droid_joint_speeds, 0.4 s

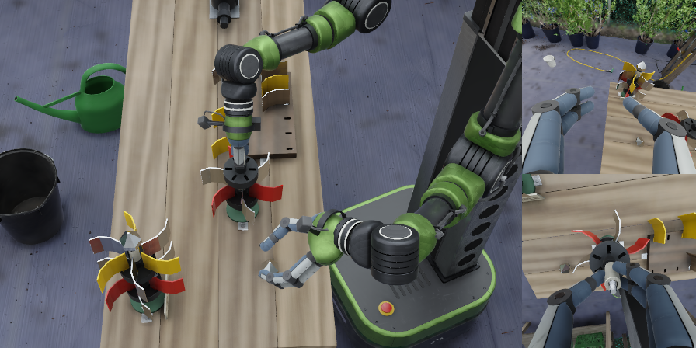R joints -15 9 94 29 -78 129, 533 -53 229, 0 -4 -100, -41 -91 4, 9, tips 0 -12 145, 12 13 147, -12 15 146. L joints 28 13 104 69 -104 47, 623 303 423, 78 -28 -56, -34 -94 0, 40, tips 0 29 145, 12 -28 147, -12 -28 147. Torso joints 840. Base. Camera 873 844 1543, -23 -52 -82, -91 41 -1

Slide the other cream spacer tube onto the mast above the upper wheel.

[0.00, 0.00, 0.00, 0.00, 0.00, 0.00, 0.95, 0.000, -0.023, 0.009, 0.000, 0.023, 0.007, 0.000, 0.019, 0.005, 0.00, 0.00, 0.00, 0.00, 0.00, 0.00, 0.69, 0.000, 0.000, 0.000, 0.000, 0.000, 0.000, 0.000, 0.000, 0.000, 0.000, 0.000, 0.000, 0.000]
